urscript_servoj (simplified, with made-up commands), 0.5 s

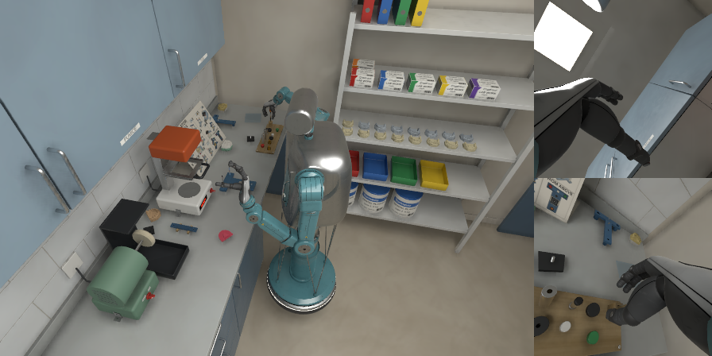R joints -44 50 70 95 61 -69 7, 227 -714 1031, -1 0 -100, 77 -64 -1, 43, tips 15 18 125, 24 76 125, 6 76 125. L joints 0 6 0 138 0 25 0, 384 217 1345, 85 -6 52, 53 9 -84, 96, tips 15 12 123, 21 -106 124, 4 -106 125. Torso joints 387. Base. Camera 187 1136 2183, 2 -73 -68, -100 -2 -1
right: servoj([-0.7683, 0.8785, 1.2152, 1.6666, 1.0577, -1.2014, 0.1287])
right: rq_move(140)
right: set_thumb([0.015, 0.018, 0.125])
right: set_index([0.024, 0.076, 0.125])
right: set_middle([0.006, 0.076, 0.125])
left: servoj([0.0005, 0.1070, 0.0016, 2.4057, 0.0013, 0.4375, 0.0000])
left: rq_move(0)
left: set_thumb([0.015, 0.012, 0.123])
left: set_index([0.021, -0.106, 0.124])
left: set_middle([0.004, -0.106, 0.125])
set_torso([0.387])
set_base([0.000, 0.000, 0.0000])

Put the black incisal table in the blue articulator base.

right: servoj([-0.7078, 0.8223, 1.0515, 1.6018, 1.0033, -1.0493, 0.0991])
right: rq_move(139)
